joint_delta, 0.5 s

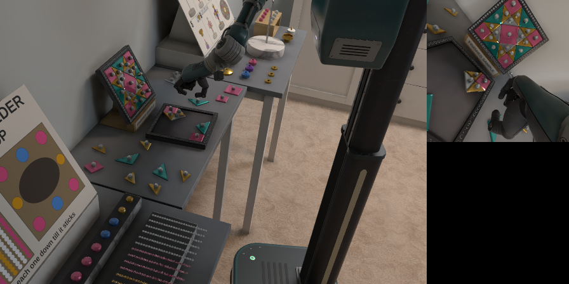R joints 53 67 -106 118 -1 -61 95, 408 -263 854, 4 -16 -99, 100 -7 5, 14, tips 17 26 107, 17 67 108, 6 43 74, -10 41 65, -22 40 58. Torso joints 827. Base. Camera 333 1042 1640, -1 -80 -60, -100 -5 8

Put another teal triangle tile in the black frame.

R439525514463491483745501t500500500i500500500m500500500r500499501l501499502 T501 B500500500
